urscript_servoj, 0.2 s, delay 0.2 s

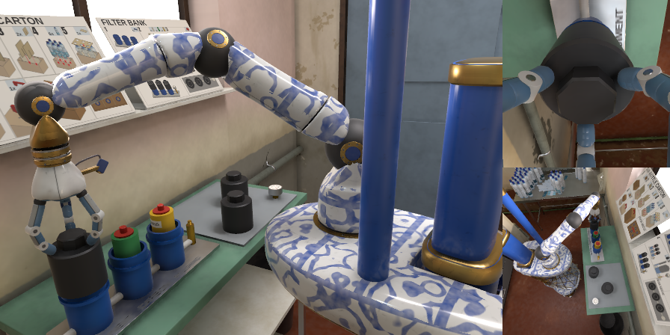R joints -27 50 49 71 -37 74 -82, 398 454 209, 1 1 -100, -92 38 -1, 62, tips 0 -39 146, 33 20 146, -34 19 146. Torso joints 565. Base. Camera -276 679 541, 64 -70 -32, -75 -66 -5
servoj([-0.4745, 0.8787, 0.8507, 1.2424, -0.6532, 1.2841, -1.4382])
rq_move(144)
set_thumb([0.000, -0.039, 0.146])
set_index([0.033, 0.020, 0.146])
set_middle([-0.034, 0.019, 0.146])
set_torso([0.565])
set_base([0.000, 0.000, 0.0000])

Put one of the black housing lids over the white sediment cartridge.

servoj([-0.4164, 0.9462, 1.0008, 1.2414, -0.7902, 1.3385, -2.2447])
set_index([0.034, 0.019, 0.147])
set_base([0.000, 0.000, 0.0001])
